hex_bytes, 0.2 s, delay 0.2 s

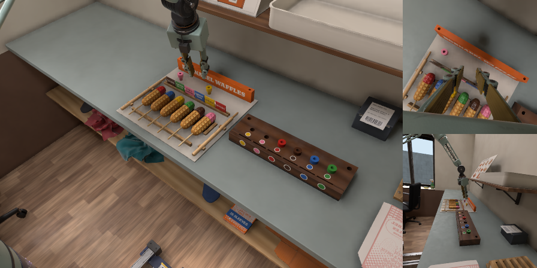R -62 723 999, 8 96 25, 95 0 -31, 40. Camera 1622, -5 74 67, 100 7 0

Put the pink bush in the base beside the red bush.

913637883800800800C59
